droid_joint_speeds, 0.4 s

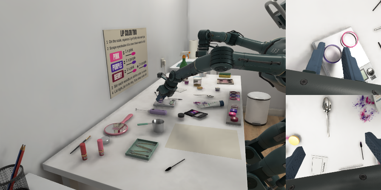R joints 107 30 -91 92 -75 97 -117, 468 -109 190, 0 0 -100, 0 100 0, 110. L joints 102 23 -127 70 -80 26 19, 680 107 46, 56 -32 -76, -50 -87 0, 31. Torso joints 261. Base. Camera 296 1169 458, 40 -86 -32, -91 -41 -5

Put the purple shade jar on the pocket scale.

[0.00, 0.00, 0.00, 0.00, 0.00, 0.00, 0.00, 0.00, -0.06, 0.01, 0.05, -0.02, -0.08, 0.00, 0.02, 1.00, -0.001, 0.000, 0.000, 0.000]
